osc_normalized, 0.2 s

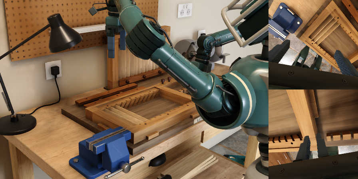R 371 -108 113, 0 21 -98, 0 -98 -21, 17. L 420 318 347, 0 0 -100, 50 -87 0, 110. Base. Camera -411 1038 621, 67 -65 -36, -69 -72 2

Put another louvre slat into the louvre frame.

[-0.023, -0.292, 0.015, -0.119, -0.006, -0.002, 0.69, 0.000, 0.000, 0.000, 0.000, 0.000, 0.000, -1.00, 0.000, 0.000, 0.000]
